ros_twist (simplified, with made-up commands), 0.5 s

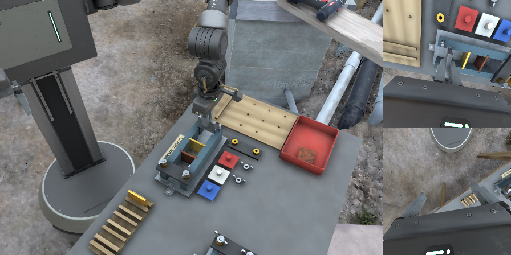R 362 -137 1138, 0 0 -100, 0 100 0, 110. L 490 379 951, 0 -1 -100, 46 -89 1, 9. Base. Camera 1036 -24 1716, -54 35 -76, 53 85 1

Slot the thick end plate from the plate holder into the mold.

right_twist: {linear: {x: 0.000, y: 0.000, z: 0.000}, angular: {x: 0.00, y: 0.00, z: 0.00}}
right_gripper: {position: 0.110}
left_twist: {linear: {x: 0.000, y: 0.001, z: -0.023}, angular: {x: 0.00, y: 0.00, z: 0.00}}
left_gripper: {position: 0.000}
cmd_vel: {linear: {x: 0.000, y: 0.000}, angular: {z: 0.000}}
